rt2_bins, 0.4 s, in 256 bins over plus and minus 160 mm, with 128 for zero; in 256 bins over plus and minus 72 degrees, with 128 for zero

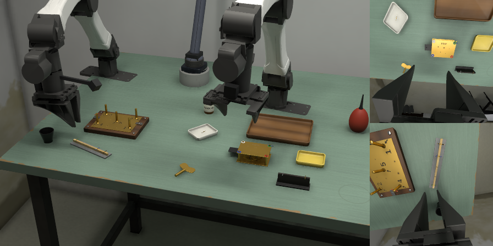R 484 -134 66, 3 8 -100, 99 14 4, 25. L 398 297 133, 2 -3 -100, 2 100 -3, 75. Camera 1464 643 742, -79 -37 -49, -41 91 -1

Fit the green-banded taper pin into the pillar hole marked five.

0 134 127 108 128 132 99 170 128 128 128 128 128 128 0
